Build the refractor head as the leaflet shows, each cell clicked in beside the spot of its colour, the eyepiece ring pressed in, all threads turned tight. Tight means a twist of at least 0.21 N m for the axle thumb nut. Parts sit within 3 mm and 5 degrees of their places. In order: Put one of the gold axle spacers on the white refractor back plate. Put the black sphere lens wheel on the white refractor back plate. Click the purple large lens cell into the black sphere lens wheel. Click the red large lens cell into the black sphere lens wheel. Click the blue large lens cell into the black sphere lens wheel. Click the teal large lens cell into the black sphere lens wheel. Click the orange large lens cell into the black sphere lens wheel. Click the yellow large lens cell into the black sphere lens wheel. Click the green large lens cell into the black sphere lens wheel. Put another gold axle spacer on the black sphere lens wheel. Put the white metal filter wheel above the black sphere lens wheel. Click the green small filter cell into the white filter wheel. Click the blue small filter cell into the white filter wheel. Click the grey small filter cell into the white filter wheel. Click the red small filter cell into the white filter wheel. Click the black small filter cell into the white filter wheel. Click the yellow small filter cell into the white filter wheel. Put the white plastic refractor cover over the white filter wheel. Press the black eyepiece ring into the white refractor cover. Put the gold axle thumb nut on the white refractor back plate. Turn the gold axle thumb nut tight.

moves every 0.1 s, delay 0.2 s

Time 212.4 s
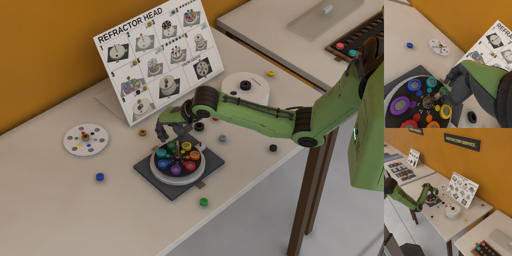C545 R486807546500600500417500556029t515525624i524568625m507569626r490540566e579772525

Ri500495500
Rt500503500i499495500m500496500
Rt500503500i499495500m500495500
Rt500504500i500495500
Rt500504500i500495500m500495500
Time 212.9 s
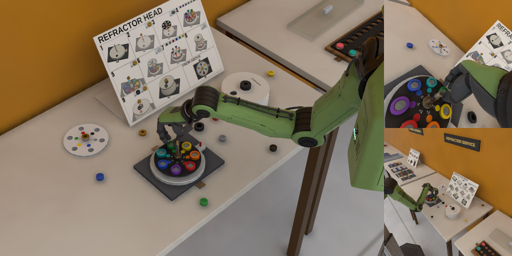C545 R486807546500600500417500556015t515531624i524560625m507561625r490540566e579772525

R500500500t500504500i500495500m500495500
Rt500499500i500499500m500495500
Rt500501500i500499500m500498500
Rt500506498i499497499m499499499
Rt500510497i499495498m499498498r500500498
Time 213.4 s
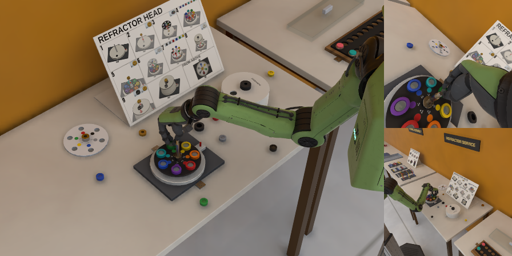C545 R486807546500600500417500556004t515535624i524554626m507553625r490540566e579772525

Rt500508498i499496499m500498499r500500497
R500502500
R500504500t501504499i500498499r500500497
R500507500500499499500t500500501i501500500m500499501r500500503
R500509500
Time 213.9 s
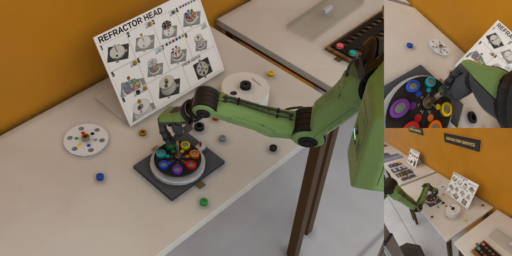C545 R486807546499600500417500556000t515541623i523551625m506551624r490540563e579772525

R501512500500499500500t500500502i500500501
R501516501t500502501
Rt501500501
Rt502506498i499495498m500495498r500500499
Rt502511495i498492497m499492496r500500497
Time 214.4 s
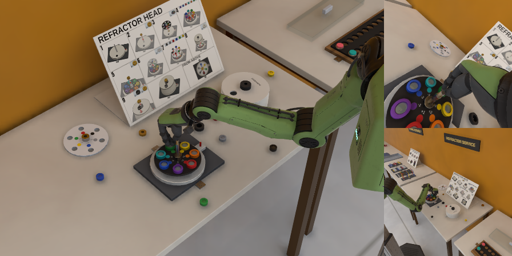C545 R486808545498600501416498555000t514542624i524552626m506551626r490540566e579772524

Rt503515494i498491496m499491495
Rr500500497
R504514505r500500497
R506513506500501498500
R505512506r500500497
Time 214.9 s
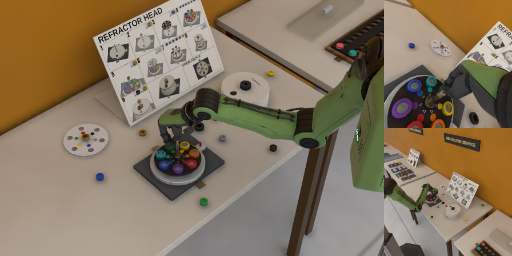C545 R486808545498600500416498555000t514543623i524548624m506550625r490540563e579772524

R504511505500501498500r500501497
hold
R503510505r500501498
Rr500501498
hold
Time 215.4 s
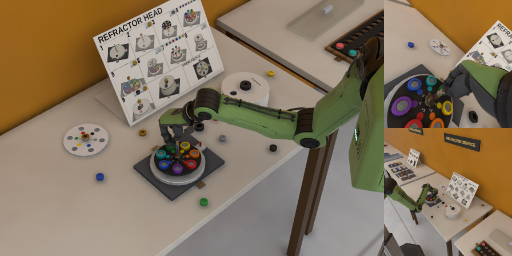C545 R487808545499600500417499556000t515544623i524549625m506550625r490541559e580772525

Rr500501499
Rr500501499
hold
R503508504500501499500
R503506504
R502505504500501498500
R502504504
R502503503
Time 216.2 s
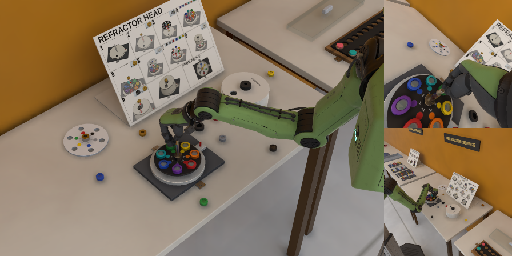C545 R487808545498600500417499556000t515544623i524549625m506550625r490543556e581772525

R502502503
hold
hold
R501502501500500500500
hold
